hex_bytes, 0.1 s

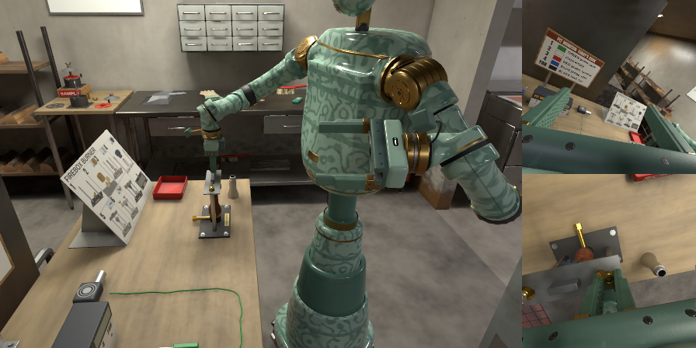R -170 564 1111, 0 100 1, -7 -1 100, 16. L 106 229 514, -98 7 19, 15 -37 92, 110. Base. Camera 757, 0 47 88, 100 -1 0

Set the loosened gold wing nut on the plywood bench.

8018057FE80180178EFFF800800800800800800000800800800
